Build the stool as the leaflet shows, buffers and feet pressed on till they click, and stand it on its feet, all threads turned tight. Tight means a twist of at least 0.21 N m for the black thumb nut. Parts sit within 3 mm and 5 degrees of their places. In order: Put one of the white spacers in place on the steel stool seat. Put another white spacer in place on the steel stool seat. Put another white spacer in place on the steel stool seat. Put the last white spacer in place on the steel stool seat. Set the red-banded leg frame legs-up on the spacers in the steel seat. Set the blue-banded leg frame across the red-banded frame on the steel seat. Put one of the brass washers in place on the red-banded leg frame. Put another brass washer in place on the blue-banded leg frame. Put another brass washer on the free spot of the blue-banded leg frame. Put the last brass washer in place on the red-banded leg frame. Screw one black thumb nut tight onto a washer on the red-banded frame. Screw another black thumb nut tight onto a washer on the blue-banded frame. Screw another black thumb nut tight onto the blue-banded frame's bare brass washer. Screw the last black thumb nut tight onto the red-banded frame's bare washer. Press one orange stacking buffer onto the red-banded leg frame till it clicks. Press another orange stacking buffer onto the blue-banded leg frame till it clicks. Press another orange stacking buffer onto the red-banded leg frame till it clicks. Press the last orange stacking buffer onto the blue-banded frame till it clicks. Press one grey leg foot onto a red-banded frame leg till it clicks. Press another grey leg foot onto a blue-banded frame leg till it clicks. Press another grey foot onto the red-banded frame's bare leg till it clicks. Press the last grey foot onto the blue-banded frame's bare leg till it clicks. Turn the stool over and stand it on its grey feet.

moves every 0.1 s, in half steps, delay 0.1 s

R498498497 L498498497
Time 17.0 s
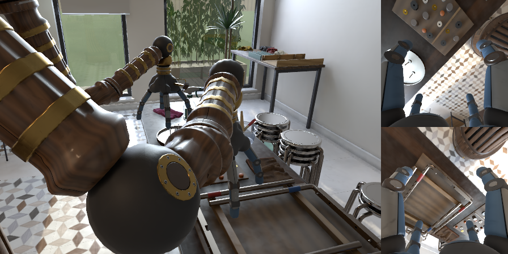C524 R525612409500600500480500598195t500390679i609500679m500609679r391500679e493548310 L477614535500600500520500402195t500610679i610500679m500390679r390500679e412577461

L499498498
L500496497500502500500
L505494496502504499500
L511494495502506499500
L514492492502508499500
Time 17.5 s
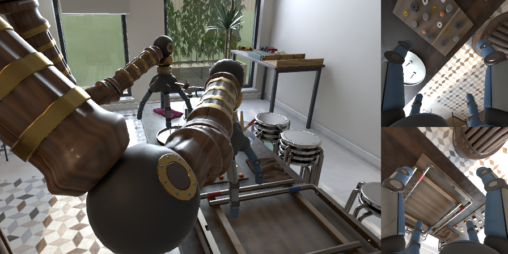C524 R525612409500600500480500598195t500390679i609500679m500609679r391500679e493548310 L478613535500600500518500402195t500610679i610500679m500390679r390500679e412577461

L517490493500510497500
L521488492502512496500e505496511
L526488491503514498500e505496514
L527486490503518498500e509496513
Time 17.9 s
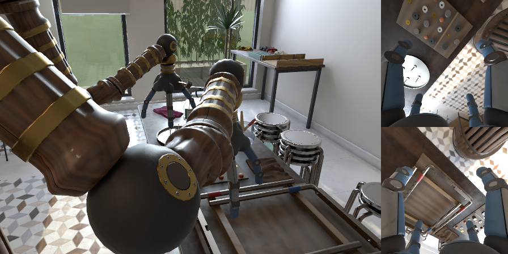C524 R525612409500600500480500598195t500390679i609500679m500609679r391500679e493548310 L483611534502600501510501400195t500610679i610500679m500390679r390500679e413577462

L532484487502520496500e511494512
L536482484502520496500e511494515
L537482483503524498500e509494516
L537482483505526496500e509494516
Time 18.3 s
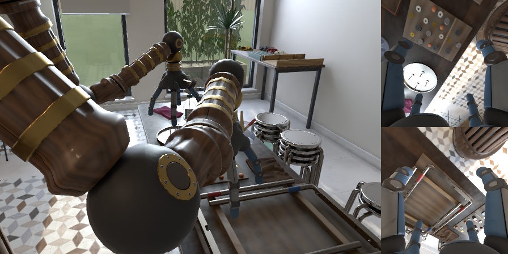C524 R525612409500600500480500598195t500390679i609500679m500609679r391500679e493548310 L491608532504600503494503400195t500610679i610500679m500390679r390500679e415576465

L539482482505526496500e509494516
L539482479505528496500e510492517
L540482476505530496500e510492520
L541482475505532496500e508492521
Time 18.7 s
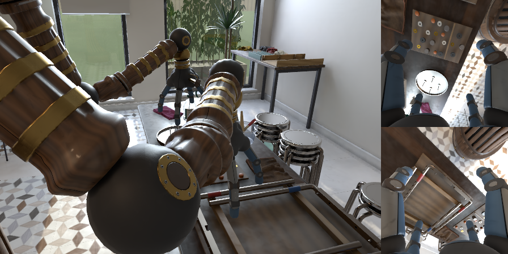C524 R525612409500600500480500598195t500390679i609500679m500609679r391500679e493548310 L502604527507600506470508405195t500610679i610500679m500390679r390500679e416574469

L539484472506534498500e509492523
R499498498 L536486472504536499500e506490523
L534488468504536499500e508490524
L531490468506536501500e505490524
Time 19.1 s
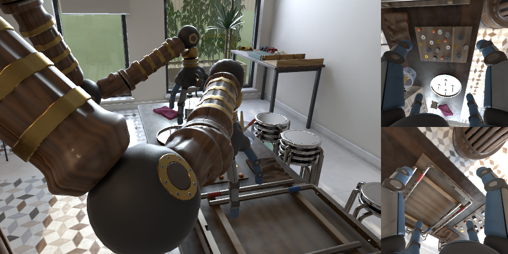C524 R525612409500600500480500598195t500390679i609500679m500609679r391500679e493548310 L511602521509599508445512417195t500610679i610500679m500390679r390500679e417572473

L527496466507538503500e503492525
L524498465507538503500e501490526
L520502463505538504500e500490527
L515506462505540504500e498490528
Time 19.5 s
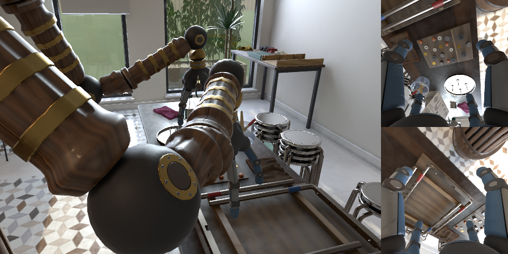C524 R525612409500600500480500598195t500390679i609500679m500609679r391500679e493548310 L516602515509599510425514435195t500610679i610500679m500390679r390500679e417571477

L508510463505540506500e497490530
L503516463506540508500e495488528
L500520463504540509500e494488529
L493522463504540509500e492488530
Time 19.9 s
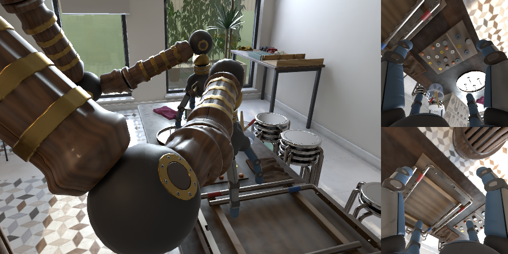C524 R525612409500600500480500598195t500390679i609500679m500609679r391500679e493548310 L518605507507599512408511463195t500610679i610500679m500390679r390500679e416569483

L489522464504538509500e491488531
L488520467503538508500e492486533
L491516467503540508500e492484537
L493510470505540504500e493480542
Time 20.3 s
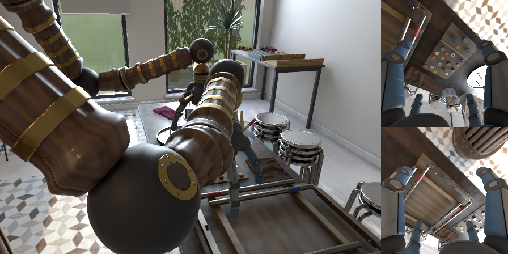C524 R525612409500600500480500598195t500390679i609500679m500609679r391500679e493548310 L516610500504599514400505493195t500610679i610500679m500390679r390500679e412567489

L495504469506540501500e491476546
L494498467504540499500e492472550
L494494467503538498500e491468553
L488494467503538498500e489466553
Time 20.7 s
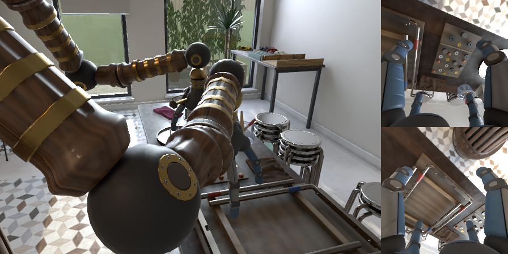C524 R525612409500600500480500598195t500390679i609500679m500609679r391500679e493548310 L516611493509598517403504524195t500610679i610500679m500390679r390500679e409563498

L482496464503538498500e489464553
L474502464502538499500e486464552
L466506463500536503500e485462548
L457510464498532504500e483462544
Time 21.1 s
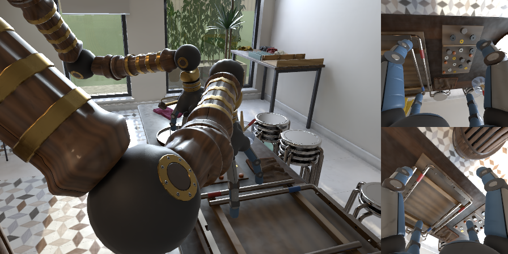C524 R525612409500600500480500598195t500390679i609500679m500609679r391500679e493548310 L511612486515597517415504552195t500610679i610500679m500390679r390500679e405555510

L448512466498530504500e482464543
L442516468497530507500e479466540
L439518470496528508500e481466536
L436518472494524509500e481468531
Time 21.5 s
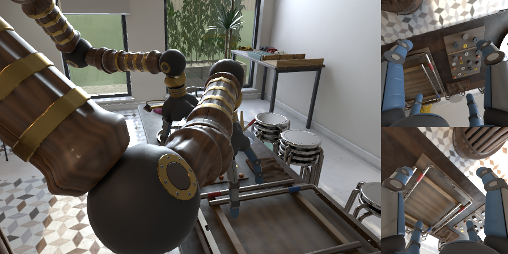C524 R525612409500600500480500598195t500390679i609500679m500609679r391500679e493548310 L498616477514598512431501573195t500610679i610500679m500390679r390500679e398545522

L434518473494522509500e481470528
L434516476494520509500e483470524
L434516481495518511500e485472523
L437514481495516511500e485474521
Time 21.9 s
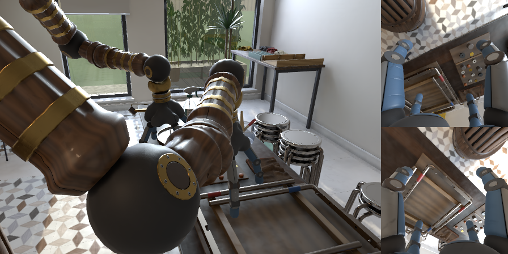C524 R525612409500600500480500598195t500390679i609500679m500609679r391500679e493548310 L483621472509599506444500583195t500610679i610500679m500390679r390500679e392538528

L440512482494512509500e487478517
L446508487496510508500e487480517
L452508488496510508500e489484513
L459506488495508506500e493484510
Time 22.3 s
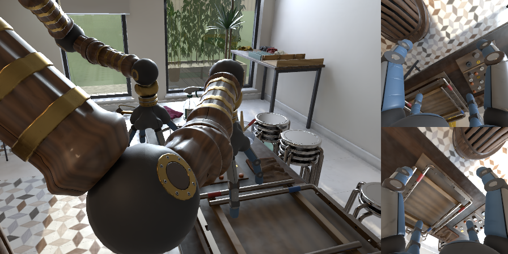C524 R525612409500600500480500598195t500390679i609500679m500609679r391500679e493548310 L471623469503600502451500587195t500610679i610500679m500390679r390500679e388533532

L466504490496506505500
L473502493498504504500
L481502494498502504500
L489500495
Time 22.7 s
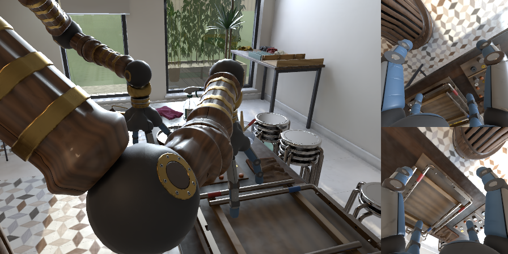C524 R525612409500600500480500598195t500390679i609500679m500609679r391500679e493548310 L465624468501600500454500589195t500610679i610500679m500390679r390500679e386532533

hold
hold
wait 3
L496496495
hold
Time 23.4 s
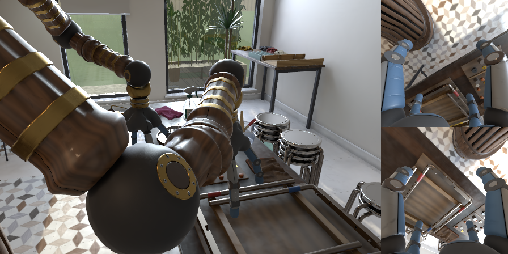C524 R525612409500600500480500598195t500390679i609500679m500609679r391500679e493548310 L464624468500600500454500589195t500610679i610500679m500390679r390500679e386531533

hold
R501498494 Li499500500m500501500r501500500
R514498482500502500500t500506500i494500500m500494500r506500500 Lt500494500i494500500m500506500r506500500
R532498465t500512500i489500500m500489500r511500500 L499500498500502500500t500488500i488500500m500512500r511500500
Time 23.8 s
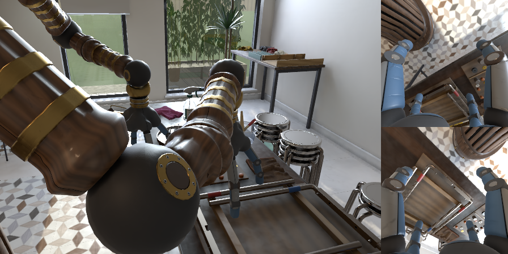C524 R526612408500600500480500598195t500392679i608500679m500608679r392500679e493548309 L464624467500600500454500589195t500608679i607500679m500393679r393500679e386531533

R551496448502504499500t500511500i489500500m500489500r511500500 Lt500489500i489500500m500511500r511500500
R565494436502506499500t500508500i489500500m500489500r511500500 Lt500492500i489500500m500511500r511500500
R570494430500508500500t500505500i489500500m500489500r511500500 Lt500494500i489500500m500511500r511500500
R569494428500508500500t500505500i489500500m500489500r511500500 Lt500495500i489500500m500511500r511500500
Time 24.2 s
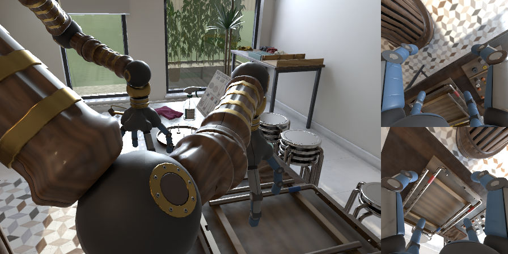C524 R540612395500600500484500599167t500405679i592500679m500592679r408500679e493546301 L464624467500600500455500589166t500595679i592500679m500408679r408500679e386531533

R569494431500506500500t500506500i489500500m500489500r511500500e512476469 Lt500494500i489500500m500511500r511500500
R570494430499506498500t500507500i489500500m500489500r511500500e515474472 Lt500493500i489500500m500511500r511500500
R572494429499506498500t500508500i489500500m500489500r511500500e514476475 Lt500492500i489500500m500511500r511500500
R570494430500506500500t500508500i489500500m500489500r511500500 Lt500491500i489500500m500511500r511500500
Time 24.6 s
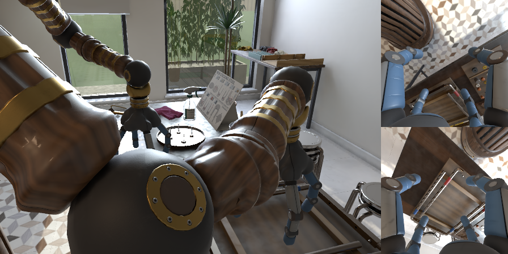C524 R554611381500600500489500599148t500413679i580500679m500580679r420500679e495542296 L464624467500600500455500589147t500587679i580500679m500420679r420500679e386531533

R572494429500508500500t500509500i489500500m500489500r511500500 Lt500491500i488500500m500512500r512500500
R570494430500508497500t500509500i488500500m500488500r512500500 Lt500491500i488500500m500512500r512500500
R565494433500506497500t500509500i488500500m500488500r512500500 Lt500491500i488500500m500512500r512500500
R560494437499506498500t500509500i488500500m500488500r512500500 Lt500491500i488500500m500512500r512500500
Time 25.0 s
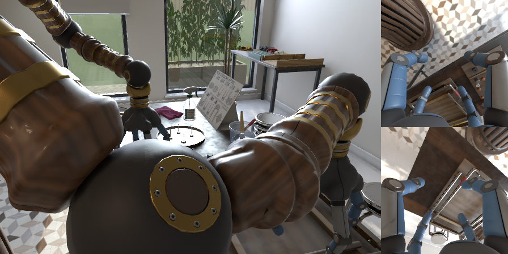C524 R571610366500600500494500600122t500424679i566500679m500566679r434500679e497537291 L464624467500600500455500589121t500575679i566500679m500434679r434500679e386531533

R548496451t500511500i488500500m500488500r512500500 Lt500489500i488500500m500512500r512500500
R534496465499504498500t500512500i487500500m500487500r513500500e514480499 Lt500488500i487500500m500513500r513500500
R516496481t500512500i487500500m500487500r513500500 Lt500488500i487500500m500513500r513500500
Rt500513500i487500500m500487500r513500500 L497498500t500487500i487500500m500513500r513500500
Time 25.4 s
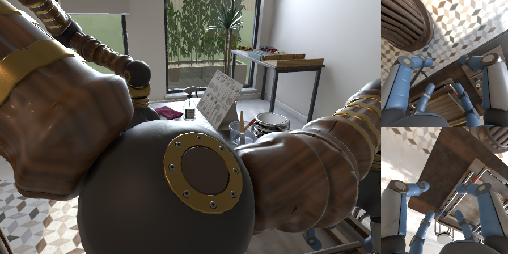C524 R581609357500600500497500600093t500438679i551500679m500551679r449500679e500533290 L464624467500600500455500589092t500561679i551500679m500449679r449500679e386531533

Rt500513499i487500499m500487499r513500499 Lt500487500i487500500m500513500r513500500
Rt500513499i487500499m500487499r513500499 Lt500487500i487500500m500513500r513500500
Rt500513500i487500500m500487500r513500500 Lt500487499i494500499m500506499r506500499
Rt500512500i490500500m500490500r510500500 Lt500487499i493500499m500507499r507500499
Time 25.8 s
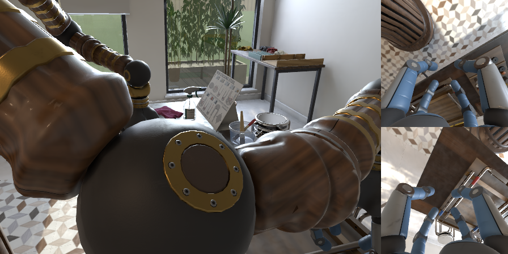C524 R581609356500600500497500600057t500457679i534500679m500534679r466500679e500533289 L464624467500600500455500589057t500542679i534500679m500466679r465500679e386531533

Rt500512500i495500500m500495500r505500500 Lt500491500i498500500m500502500r502500500
R496498498t500512500i497500500m500497500r503500500 Lt500491496i482500493m500518493r518500493
Rt500509496i483500493m500483493r517500493 Lt500499500i498500500m500502500r502500500
Rt500501500i498500500m500498500r502500500 Lt500499500i498500499m500502499r502500499
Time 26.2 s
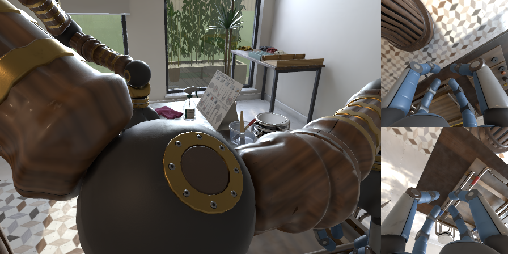C524 R581609356500600500497500600037t500471679i527500679m500527679r473500679e500533289 L464624467500600500455500589035t500531677i524500676m500476676r475500676e386531533

Rt500503499i495500498m500495498r505500498 Lt500484493i481500489m500519489r519500489
Rt500517492i481500488m500481488r519500488 Lt500500501i504500502m500496502r496500502
Rt500501501i505500502m500505502r495500502 Lt500501501i501500501m500499501r499500501 B500501500
Lt500507505i514500507m500486507r486500507 B500506500
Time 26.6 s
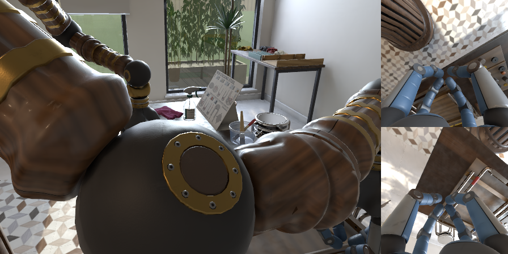C524 R580609356500600500497500600010t500482673i512500671m500512672r488500671e500533289 L464624467500600500455500589026t500526676i520500675m500480675r480500675e386531533

Lt500502502 B500512501
B501518501
B501524502
R498496504500500500500 L498500504500500500500 B501530502
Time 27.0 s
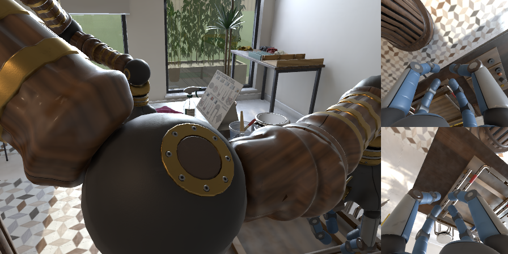C524 R580609362500600500497500600033t500473679i526500679m500526679r474500679e500533294 L463624473500600500455500589040t500530679i529500679m500471679r470500679e385531538

B501535502
B502540502
B502544503
B502548503
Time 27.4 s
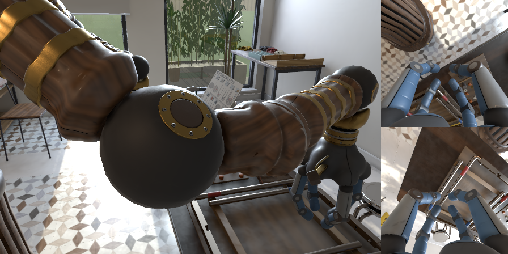C524 R577609380500600500496500600034t500473679i526500679m500526679r474500679e498533310 L459624490500600500454500589040t500530679i530500679m500470679r470500679e382531553

B502552503
B502556503
B501558504
B501560504
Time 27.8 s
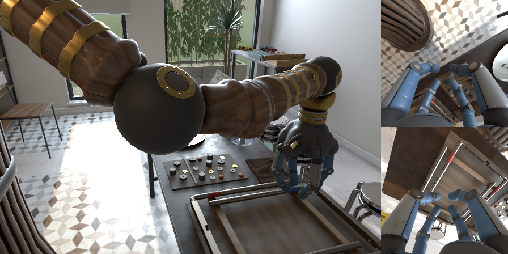C524 R572609409500600500495500600034t500473679i526500679m500526679r474500679e493533341 L453624518500600500453500588040t500530679i530500679m500470679r470500679e374531582

B502562504
B503563504
B502563504
B502563503
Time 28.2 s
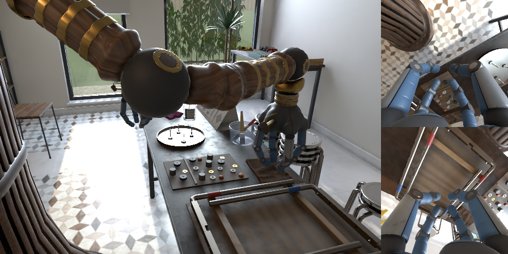C524 R568609436500600500494500600034t500473679i526500679m500526679r474500679e490533362 L447624543500600500452500588040t500530679i530500679m500470679r470500679e369531603

B502563503
B502562504
B502559504
B502556504
